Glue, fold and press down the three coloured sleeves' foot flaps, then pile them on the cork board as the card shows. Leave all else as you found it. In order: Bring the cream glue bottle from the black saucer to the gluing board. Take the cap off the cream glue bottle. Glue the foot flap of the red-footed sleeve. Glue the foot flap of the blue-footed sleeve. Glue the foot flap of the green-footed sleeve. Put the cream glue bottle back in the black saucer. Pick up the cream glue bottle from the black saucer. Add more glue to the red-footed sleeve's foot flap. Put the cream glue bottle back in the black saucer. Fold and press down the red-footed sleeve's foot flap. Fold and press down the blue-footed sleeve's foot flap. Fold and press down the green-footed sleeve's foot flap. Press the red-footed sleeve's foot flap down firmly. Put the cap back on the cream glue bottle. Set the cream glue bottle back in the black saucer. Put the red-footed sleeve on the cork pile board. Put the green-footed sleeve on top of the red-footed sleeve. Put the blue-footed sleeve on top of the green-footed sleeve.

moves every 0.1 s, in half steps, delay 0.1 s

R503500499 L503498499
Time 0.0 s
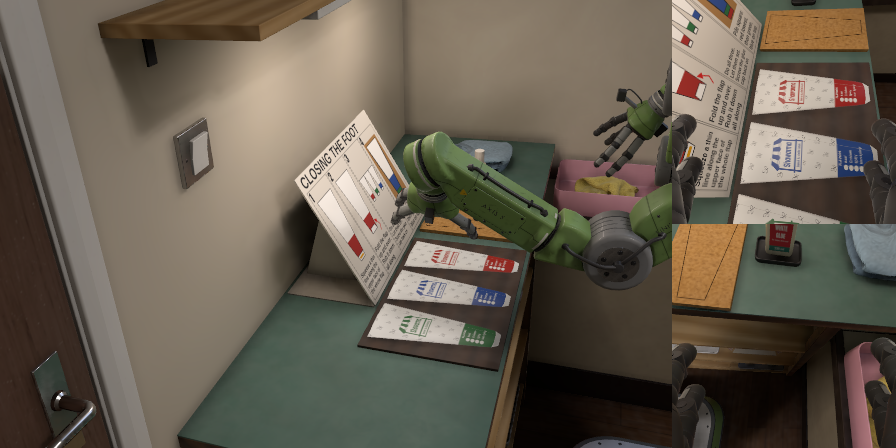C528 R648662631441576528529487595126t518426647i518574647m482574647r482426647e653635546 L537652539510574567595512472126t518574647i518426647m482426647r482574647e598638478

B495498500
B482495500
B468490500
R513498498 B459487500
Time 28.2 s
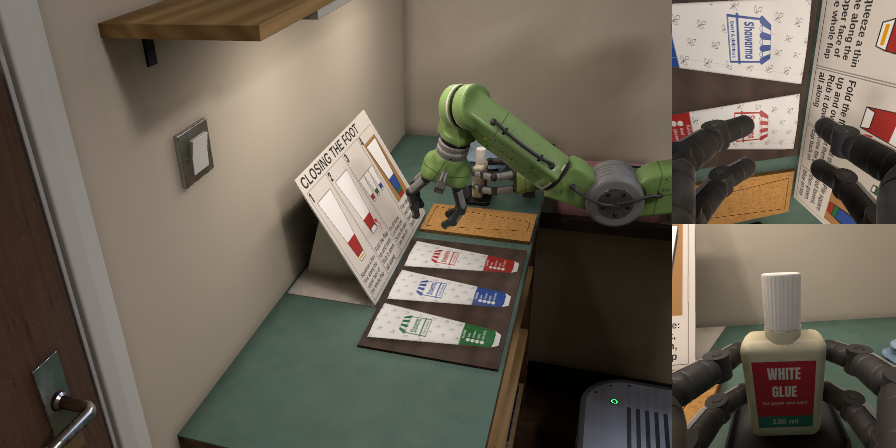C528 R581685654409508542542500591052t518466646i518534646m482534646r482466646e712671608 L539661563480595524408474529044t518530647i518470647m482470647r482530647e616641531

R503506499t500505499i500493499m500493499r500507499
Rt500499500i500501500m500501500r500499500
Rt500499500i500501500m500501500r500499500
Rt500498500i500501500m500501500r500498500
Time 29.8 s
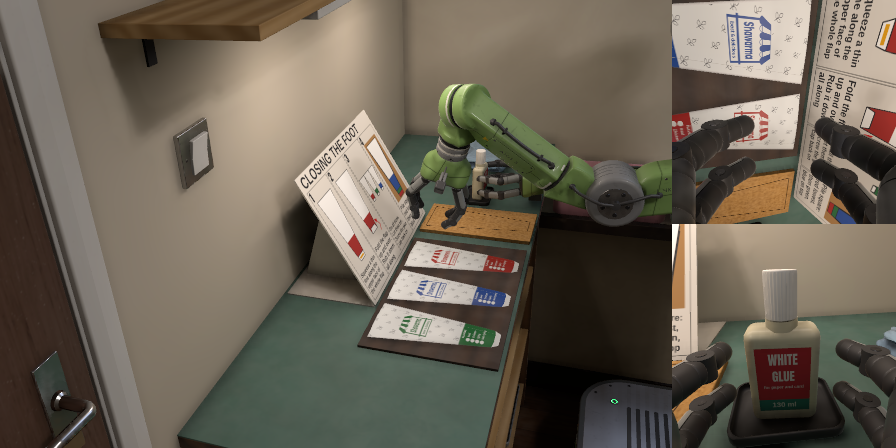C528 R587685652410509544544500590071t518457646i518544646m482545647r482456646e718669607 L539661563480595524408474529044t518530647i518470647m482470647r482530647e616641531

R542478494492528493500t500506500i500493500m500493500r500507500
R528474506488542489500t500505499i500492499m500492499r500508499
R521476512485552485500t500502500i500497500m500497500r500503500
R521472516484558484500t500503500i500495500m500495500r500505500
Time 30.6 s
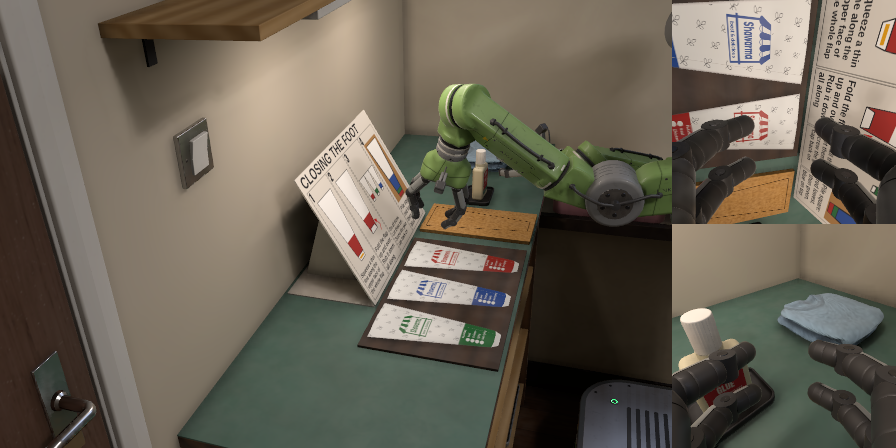C528 R600675656458533585590501544046t518468646i518530646m482530646r482470646e701673618 L539661562480595524408474529044t518530647i518470647m482470647r482530647e616641531

R504496502497508496500
Rm500502500
hold
R500498500 B500501500
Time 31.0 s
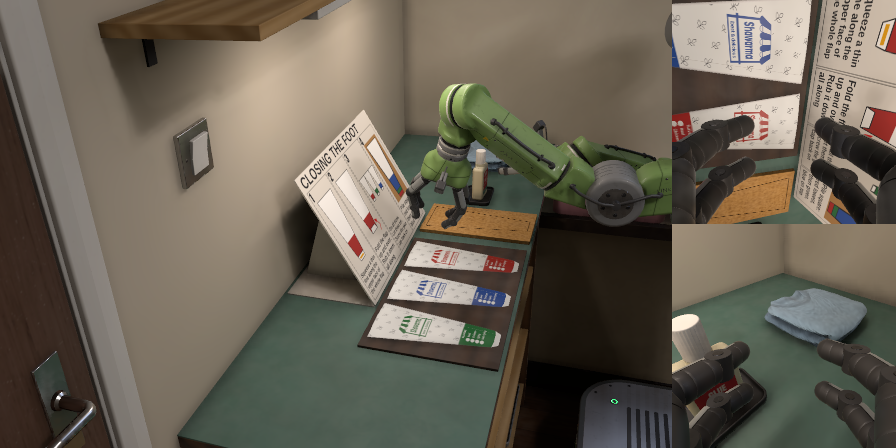C528 R601675656460535585591500542050t518467647i518533647m482533647r482467647e699673617 L539661563480595524408474529044t518530647i518470647m482470647r482530647e616641531

B498508500
B494520500
B490532500
B486543500
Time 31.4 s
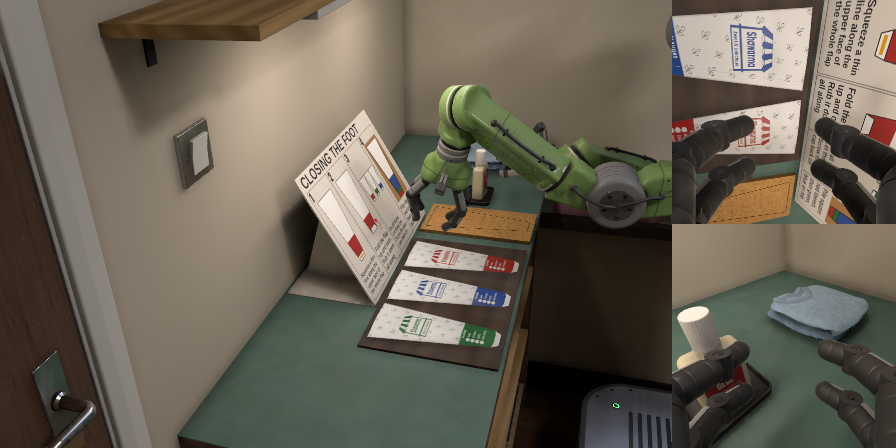C528 R600675647461535585591500542050t518467647i518533647m482533647r482467647e698673609 L539661553480595523408474529044t518530647i518470647m482470647r482530647e616641523

R501494489502500501500 B484551500
B483556500
B482557501
B483555501
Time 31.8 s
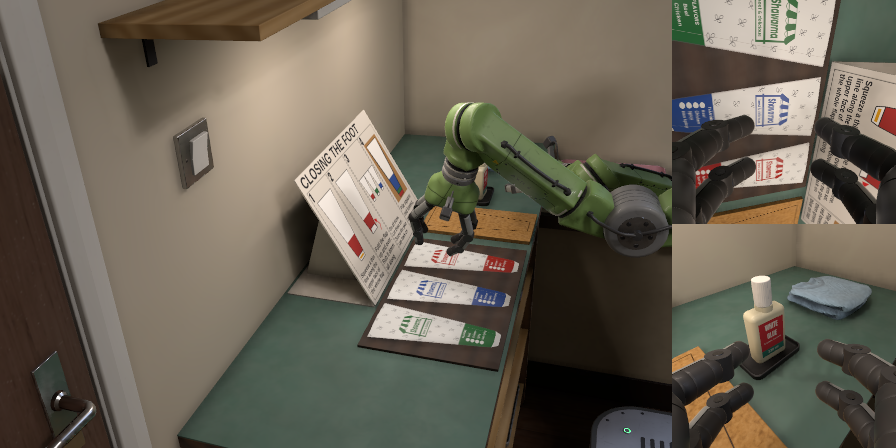C528 R599675623460534585591500542050t518467647i518533647m482533647r482467647e697673584 L538661529480595524408474528044t518530647i518470647m482470647r482530647e615641498

B485551500
B487543500
B490532500
B494520500
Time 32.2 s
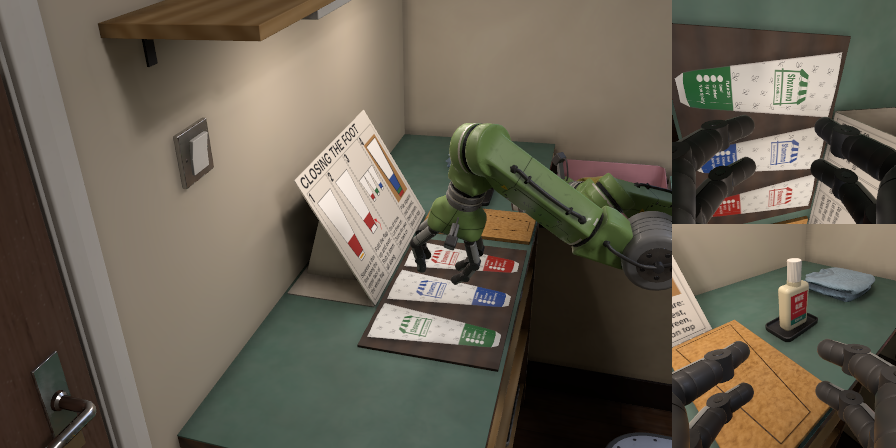C528 R597675602460534585591500542050t518467647i518533647m482533647r482467647e696673564 L536662508480595524408474528044t518530647i518470647m482470647r482530647e614641478

hold
hold
R502502505
hold
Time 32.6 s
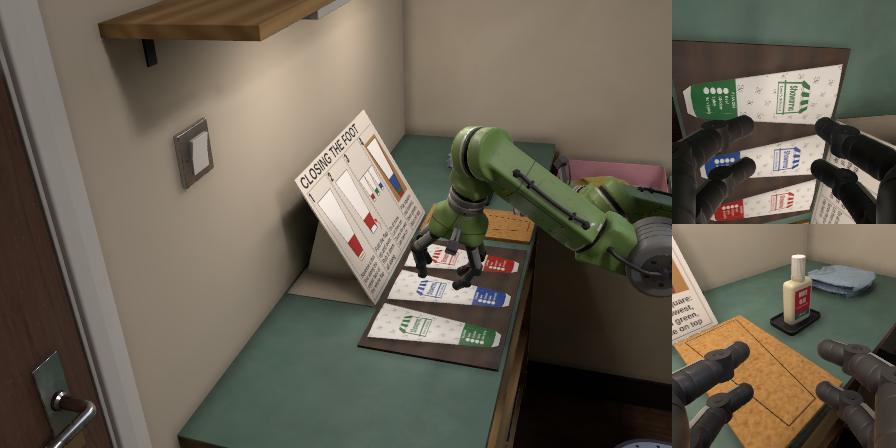C528 R598675602460535585591500542050t518467647i518533647m482533647r482467647e696673562 L536661508480595523408474529044t518530647i518470647m482470647r482530647e613641476

hold
hold
hold
hold
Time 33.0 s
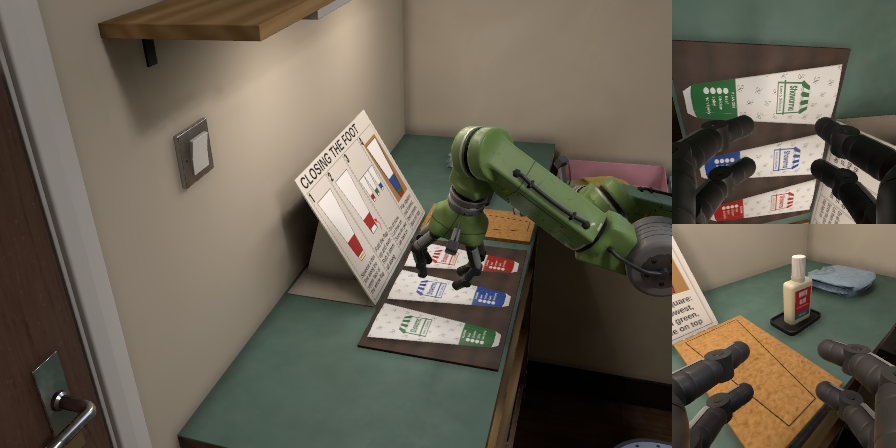C528 R598675601460534585591500542050t518467647i518533647m482533647r482467647e696673562 L536661507480595524408474528044t518530647i518470647m482470647r482530647e613641476

hold
R488502518500512500500
R474506536500526500500
R456510556500540500500
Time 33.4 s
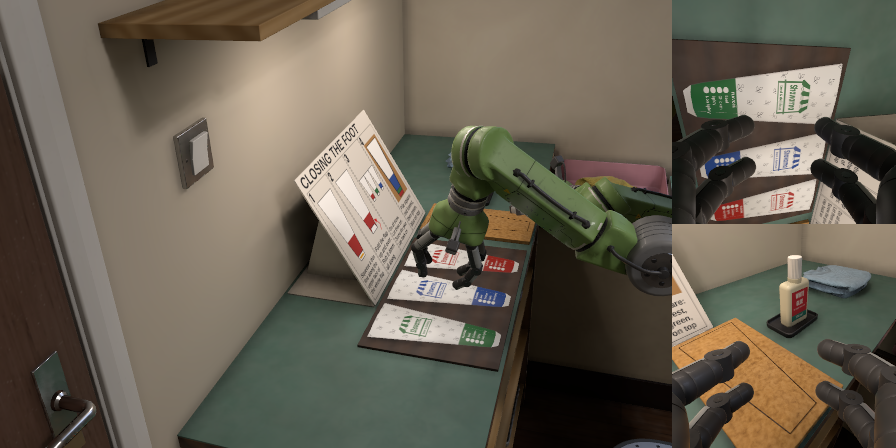C528 R595676605469534589594500533050t518467647i518533647m482533647r482467647e688674560 L537661507480595524408474529044t518530647i518470647m482470647r482530647e613641476

R443512571500550500500
R437512577500554500500
R438510580500556500500
R437510582499556502500
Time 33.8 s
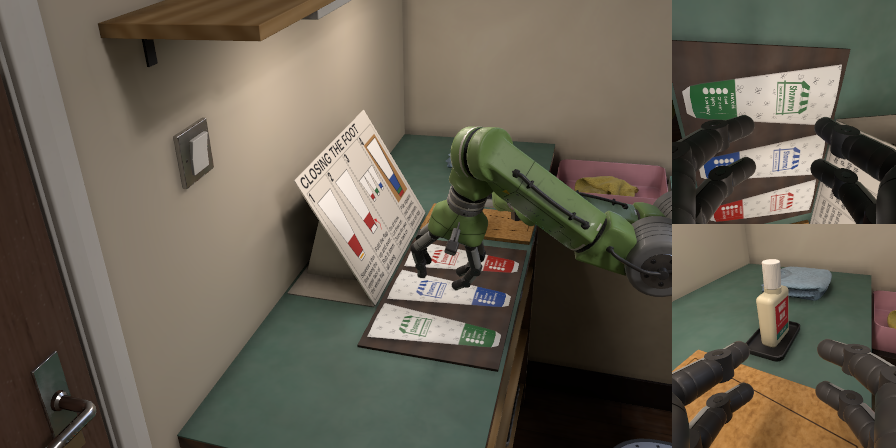C528 R581679624511533594599500488050t518467647i518533647m482533647r482467647e655669561 L536661507480595524408474528044t518530647i518470647m482470647r482530647e613641476

R441510579499552502500
R453506565499542502500
R468504546497530501500
R486502522496516503500
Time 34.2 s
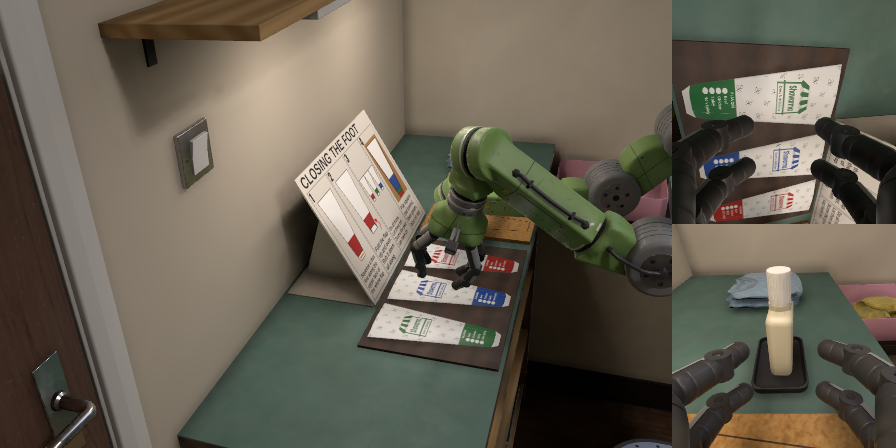C528 R572681637537533587592500461050t518467647i518533647m482533647r482467647e625651569 L536662507480595524408474529044t518530647i518470647m482470647r482530647e614641476

R497498505
hold
R503498499500498500500
R505502503500496500500
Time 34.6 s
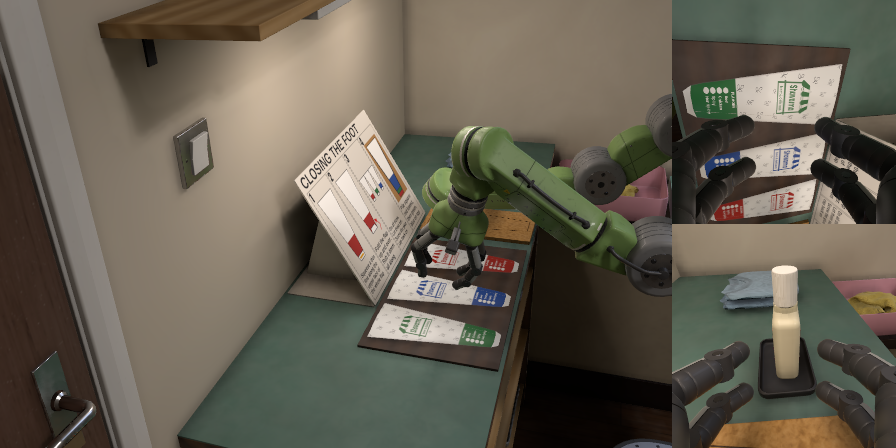C528 R572681637538534586592500460050t518467647i518533647m482533647r482467647e623649570 L537661507480595524408474529044t518530647i518470647m482470647r482530647e614641476

R521516528500484500500
R538528551500474500500
R538526555500482500500
R526516548
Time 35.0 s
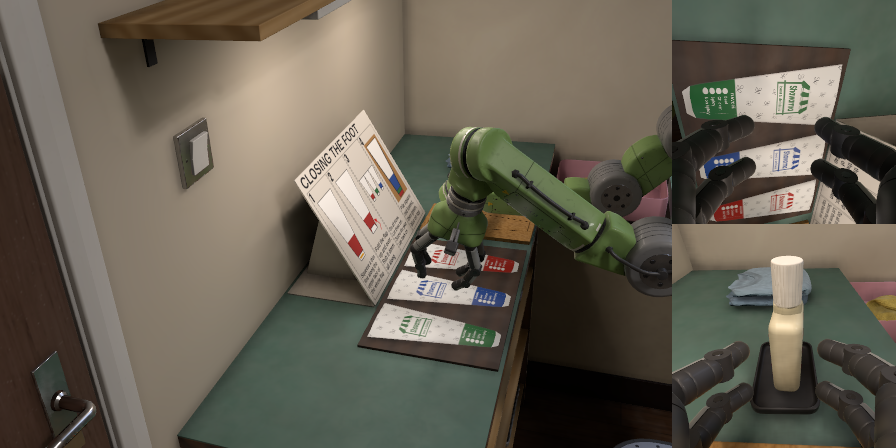C528 R577686646527535590596500471050t518467647i518533647m482533647r482467647e635659571 L536661507480595524408474529044t518530647i518470647m482470647r482530647e614641476

R516512545502498501500
R512512541t500503500i500497500m500497500r500503500
R509506525t500505500i500495500m500495500r500505500
Rt500505500i500495500m500495500r500505500
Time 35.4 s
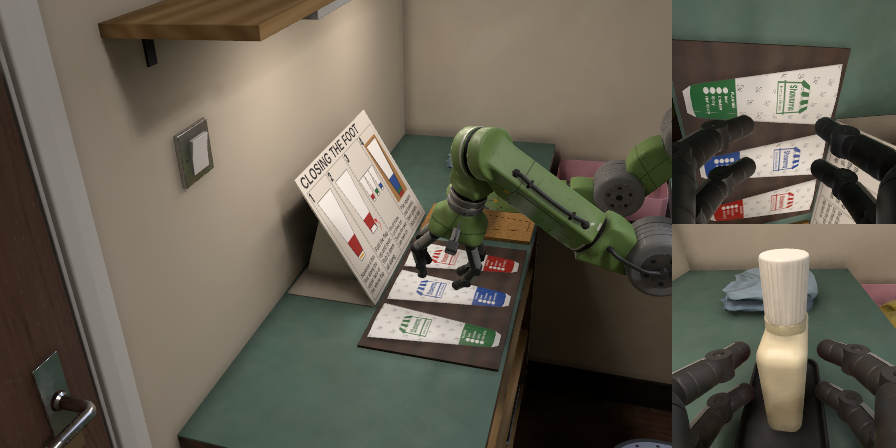C528 R579688654527534590596500472045t518469647i518531647m482531647r482469647e636659574 L536662507480595524408474529044t518530647i518470647m482470647r482530647e614641476

Rt500505500i500494500m500495500r500506500
Rt500505500i500494500m500495500r500506500
Rt500505500i500494500m500495500r500506500
R501500498t500505500i500494500m500495500r500506500
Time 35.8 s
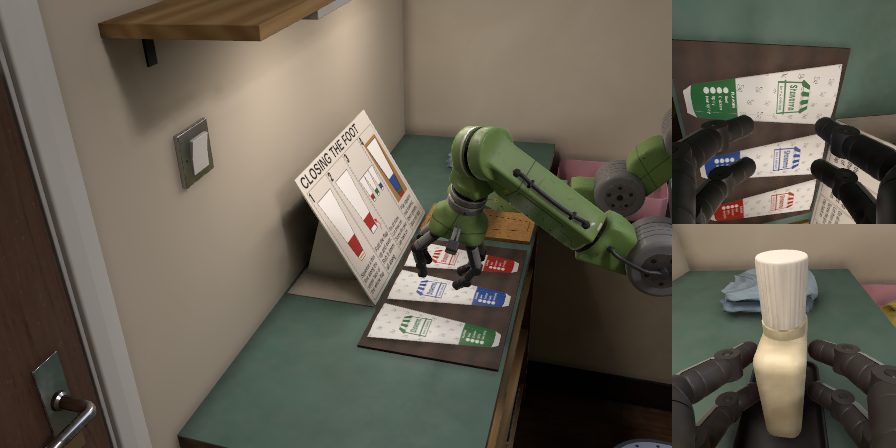C528 R580688654526534590596500472032t518476647i518524647m482525647r482476647e637659574 L536661507480595524408474529044t518530647i518470647m482470647r482530647e614641476

Rt500505500i500494500m500495500r500506500
Rt500505500i500500499m500495500r500506500
Rt500505500m500494500r500503500
Rt500504498i500491497m500493497r500507497
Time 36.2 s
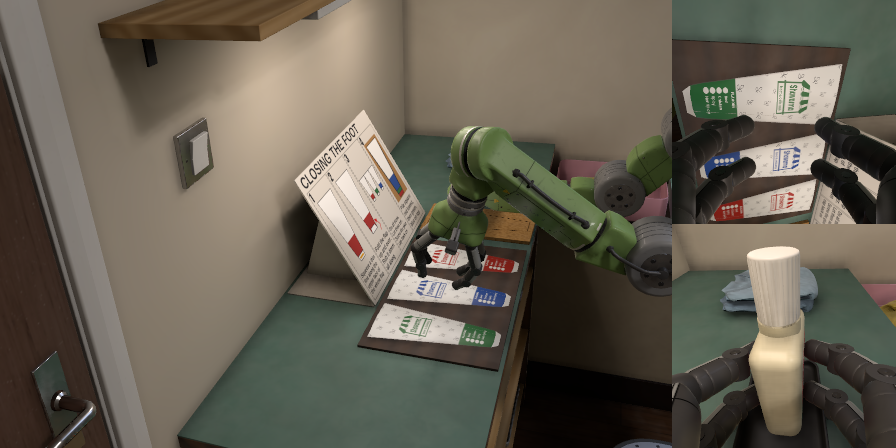C528 R580688654526534590596500472026t518481647i518524647m482522647r482480647e637659574 L536661507480595524408474529044t518530647i518470647m482470647r482530647e614641476

Rt500511496i500477493m500481493r500518493
Rt500517492i500468487m500472487r500528487
Rt500520491i500469486m500471486r500530485
R501496498i500471487 L504498502500502500500
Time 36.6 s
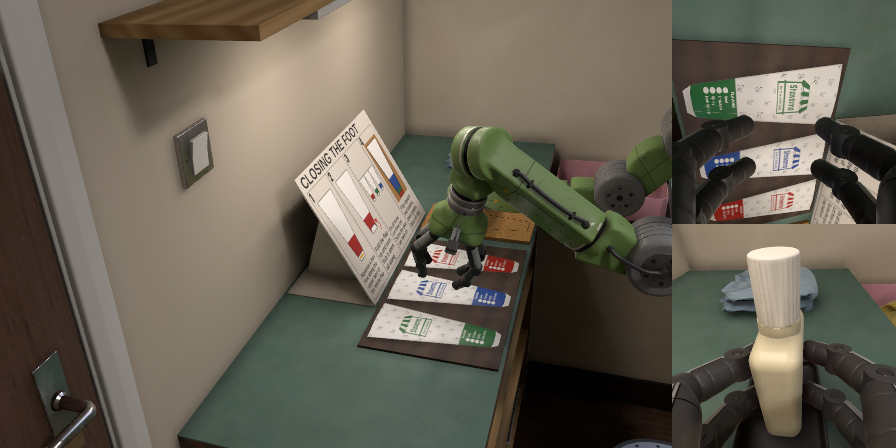C528 R580688654526534590596500472022t518482646i518520646m482519646r482481646e637659574 L536661507480595524408474529044t518530647i518470647m482470647r482530647e614641476

R500482496m500472487 L513498514496514503500
R499466490r500529486 L523496529493530505500
R498456478500496500500 L536492547486548508500
R498452462500492500500 L548490563483560511500
